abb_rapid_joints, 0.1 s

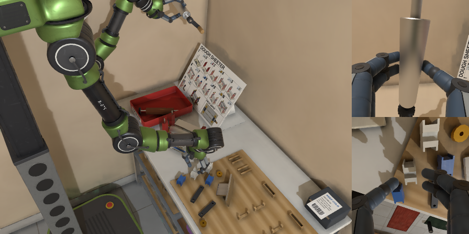R joints 18 10 67 29 -105 47, 460 -292 73, 0 0 -100, 43 -90 0, 36, tips 0 -27 145, 12 26 147, -12 26 147. L joints -7 19 128 5 -108 -4, 658 121 590, 95 -25 -17, -17 4 -98, 29, tips 0 24 144, 12 -22 146, -12 -22 146. Torso joints 830. Base. Camera -94 -996 1223, 39 61 -69, 84 -55 0
T_ROB_R: MoveAbsJ [18.3,10.3,67.0,28.8,-105.3,47.0], vmax, fine, tool0;
T_ROB_R: g_MoveTo 36.3;
T_ROB_R: Set_thumb [0.0,-27.4,145.0];
T_ROB_R: Set_index [11.5,25.9,146.6];
T_ROB_R: Set_middle [-11.5,26.1,146.5];
T_ROB_L: MoveAbsJ [-7.0,19.3,128.3,5.3,-107.6,-4.4], vmax, fine, tool0;
T_ROB_L: g_MoveTo 28.7;
T_ROB_L: Set_thumb [0.0,23.9,144.5];
T_ROB_L: Set_index [11.5,-22.1,145.9];
T_ROB_L: Set_middle [-11.5,-21.8,146.1];
Set_torso [830.2];
Set_base [0.0,0.0,0.0];

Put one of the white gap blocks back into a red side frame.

T_ROB_R: MoveAbsJ [18.2,10.5,66.2,28.7,-104.6,46.7], vmax, fine, tool0;
T_ROB_R: g_MoveTo 36.7;
T_ROB_R: Set_thumb [0.0,-27.6,144.9];
T_ROB_R: Set_index [11.5,26.1,146.5];
T_ROB_R: Set_middle [-11.5,26.7,146.4];
T_ROB_L: MoveAbsJ [-7.0,19.4,128.4,5.2,-107.6,-4.5], vmax, fine, tool0;
T_ROB_L: g_MoveTo 14.0;
T_ROB_L: Set_thumb [0.0,-6.0,130.7];
T_ROB_L: Set_index [11.5,2.5,136.0];
T_ROB_L: Set_middle [-11.5,3.3,136.0];
